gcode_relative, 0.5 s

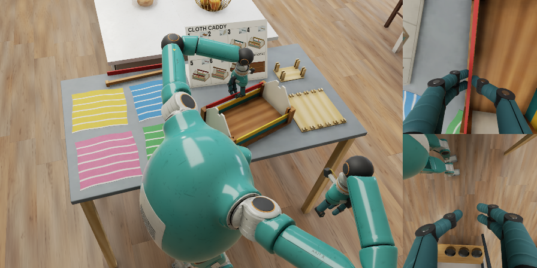R 261 -295 1118, -1 0 -100, 99 -11 -1, 26, tips 0 -22 146, 12 21 146, -12 21 147. L 396 398 965, 1 9 -100, 8 -99 -9, 0, tips 0 9 145, 12 -8 147, -12 -8 146. Base. Camera -376 -515 2090, 35 53 -77, 87 -50 5

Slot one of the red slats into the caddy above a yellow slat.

T1 G91 G1 X0.0 Y0.0 Z0.0 A0.0 B0.0 C0.0 S26.2
T2 G91 G1 X0.0 Y0.0 Z-2.8 A0.2 B-0.8 C-0.2 S0.0
